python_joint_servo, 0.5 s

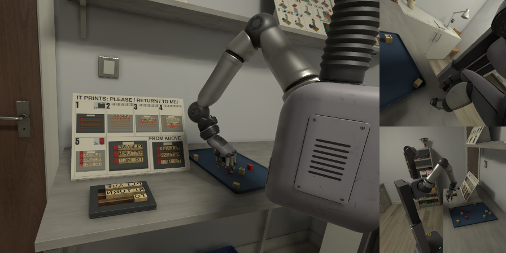R joints 144 18 2 122 -24 -64 -152, 289 -230 89, -4 -19 -98, -99 17 0, 16, tips 12 19 105, 13 59 105, 5 37 62, -8 34 55. Torso joints 821. Base. Camera 74 439 379, 46 -86 -23, -86 -49 10
arm.servo_j([2.512, 0.320, 0.028, 2.121, -0.417, -1.113, -2.651])
arm.gripper.move(0.016)
arm.move_thumb(0.012, 0.019, 0.105)
arm.move_index(0.013, 0.059, 0.105)
arm.move_middle(0.005, 0.037, 0.062)
arm.move_ring(-0.008, 0.034, 0.055)
torso.move(0.821)
base.move(0.000, 0.000, 0.000)

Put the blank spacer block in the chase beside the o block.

arm.servo_j([2.560, 0.378, -0.108, 2.227, -0.565, -1.029, -2.741])
arm.move_thumb(0.012, 0.020, 0.105)
arm.move_index(0.012, 0.059, 0.105)
